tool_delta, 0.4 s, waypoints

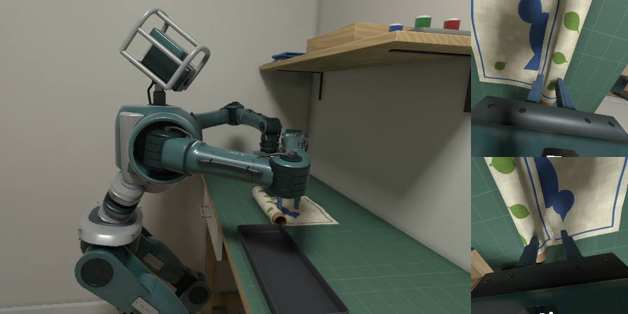R 179 344 1013, -1 100 1, 99 0 16, 44. L 128 323 1169, 1 100 -2, -98 1 -17, 25. Base. Camera 396, 1 19 98, 100 -4 0

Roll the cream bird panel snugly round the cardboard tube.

R500499503500500500501 L546531509500500500491 B500500500
